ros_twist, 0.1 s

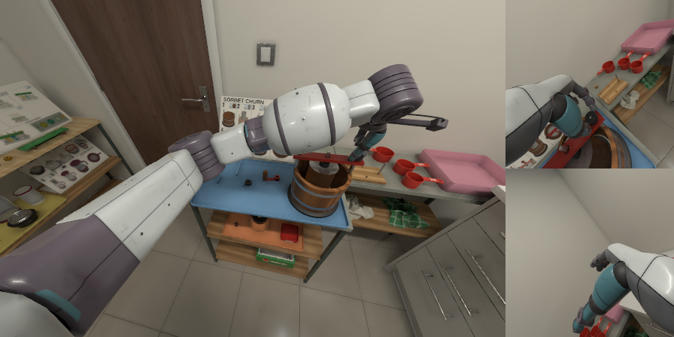R 458 -625 472, 94 29 -19, 34 -89 30, 119, tips 21 -14 152, 30 130 154, 6 130 155. L 710 -253 246, 1 0 -100, -94 33 -1, 9, tips 6 -39 153, 38 -80 155, 9 -55 88. Base. Head 10 43. Camera 221 14 588, 72 12 -68, 17 -99 0

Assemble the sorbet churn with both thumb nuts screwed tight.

right_twist: {linear: {x: 0.000, y: 0.000, z: 0.000}, angular: {x: 0.00, y: 0.00, z: 0.00}}
right_gripper: {position: 0.119}
right_thumb: {thumb_x: 0.000, thumb_y: 0.000, thumb_z: 0.000}
right_index: {index_x: 0.000, index_y: 0.000, index_z: 0.000}
right_middle: {middle_x: 0.000, middle_y: 0.000, middle_z: 0.000}
left_twist: {linear: {x: 0.000, y: 0.000, z: 0.000}, angular: {x: 0.00, y: 0.00, z: 0.00}}
left_gripper: {position: 0.019}
left_thumb: {thumb_x: 0.038, thumb_y: -0.002, thumb_z: 0.002}
left_index: {index_x: -0.024, index_y: -0.005, index_z: 0.001}
left_middle: {middle_x: 0.000, middle_y: 0.000, middle_z: 0.000}
cmd_vel: {linear: {x: 0.000, y: 0.000}, angular: {z: 0.00}}
head: {pan: 0.00, tilt: 0.00}
